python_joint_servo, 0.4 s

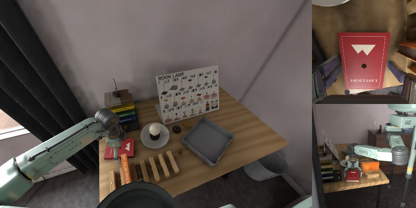R joints -74 89 99 132 -83 -84 47, 575 50 13, 0 0 -100, -97 26 0, 118. Torso joints 611. Base. Head -20 44. Camera 233 -27 625, 68 -24 -70, -33 -94 0
arm.servo_j([-1.296, 1.558, 1.723, 2.310, -1.455, -1.464, 0.814])
arm.gripper.move(0.118)
torso.move(0.611)
base.move(0.000, 0.000, 0.000)
head.move(-0.340, 0.769)

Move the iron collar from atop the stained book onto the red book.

arm.servo_j([-1.303, 1.598, 1.620, 2.321, -1.554, -1.513, 0.816])
arm.gripper.move(0.114)
head.move(-0.340, 0.768)
